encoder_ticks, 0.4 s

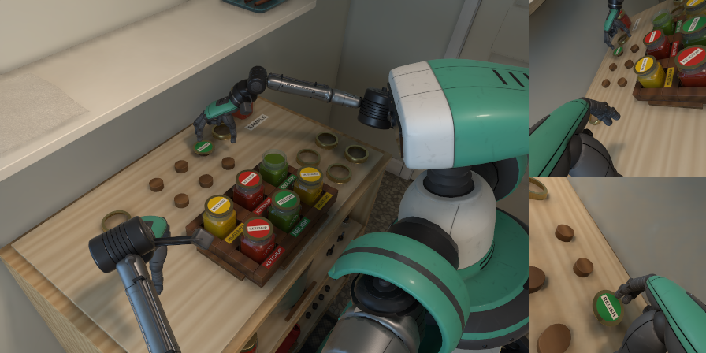R joints 89 30 -65 68 70 -60 1, 722 -118 70, 3 3 -100, 85 53 4, 82, tips 15 -2 124, 24 95 126, 6 95 125, -10 40 66, -21 39 60. L joints 86 94 -54 116 114 -69 -24, 460 328 188, 1 -1 -100, -69 73 -1, 90, tips 15 6 124, 24 -99 126, 6 -99 126, -10 -40 66, -22 -39 59. Torso joints 135. Base. Camera 76 574 812, 41 -60 -69, -81 -59 4
3060,2390,1313,2818,2845,1368,2055,82,15,-2,124,24,95,126,6,95,125,-10,40,66,-21,39,60,3027,3122,1436,3370,3342,1258,1773,90,15,6,124,24,-99,126,6,-99,126,-10,-40,66,-22,-39,59,135,0,0,2048

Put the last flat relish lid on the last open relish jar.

3076,2289,1306,2673,2822,1404,2038,82,15,-2,124,24,96,126,6,95,125,-10,40,67,-21,39,59,3026,3121,1440,3354,3334,1248,1778,89,15,5,124,24,-99,126,6,-99,126,-10,-40,65,-21,-39,59,135,0,0,2048
